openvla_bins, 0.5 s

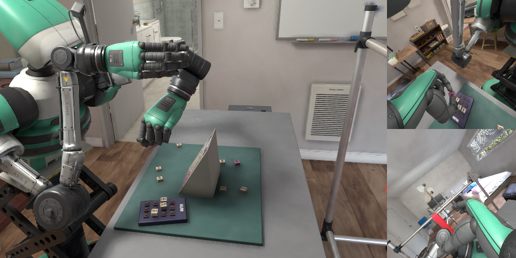R -52 -172 678, 85 -14 52, 53 20 -82, 96, tips 15 -12 123, 21 106 124, 4 106 125, -13 107 122, -28 104 102. L -101 38 768, -16 82 54, 57 -37 73, 5, tips 18 -32 107, 18 -60 108, 6 -44 65, -10 -42 57, -22 -41 52. Camera 575, -4 -90 -43

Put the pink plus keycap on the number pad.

128 128 128 128 128 128 255 128 128 128 128 128 128 128 128 128 128 128 128 128 128 128 108 166 125 132 196 159 0 128 128 128 128 128 128 128 128 128 128 128 128 128 128 128
